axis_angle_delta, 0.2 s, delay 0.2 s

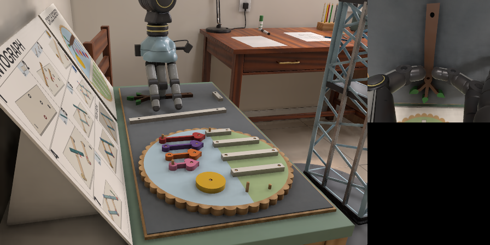R 654 -47 778, 0 4 -100, 5 100 4, 9, tips 0 -17 158, 30 121 161, 0 15 160, -30 121 160. Camera 882 869 1123, -29 -86 -42, -95 31 2

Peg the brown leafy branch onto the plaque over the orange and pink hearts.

position: 0.0 0.0 1.2; gripper: 0.0; thumb: 0.0 0.3 -0.2; index: 0.0 -1.0 0.7; middle: 0.0 -0.5 -0.2; ring: 0.0 -1.3 0.9
